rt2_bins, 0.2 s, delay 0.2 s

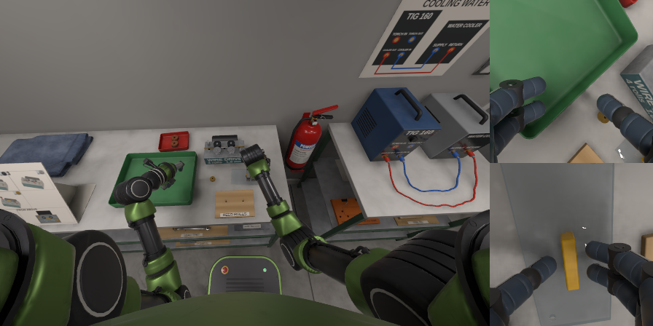R 542 -28 877, -9 0 -100, -100 1 9, 26, tips 0 -22 146, 12 21 147, -12 21 147. L 462 290 1010, 45 8 -89, 70 -65 30, 45, tips 0 32 145, 12 -31 147, -12 -30 146. Base. Head 0 57. Camera 103 1 1661, 54 0 -84, 0 -100 0

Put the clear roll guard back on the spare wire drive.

0 129 128 128 128 128 128 209 128 131 128 128 126 128 128 125 128 128 128 128 128 128 128 164 128 128 128 128 128 128 128 128 128 128 128 128 128 128
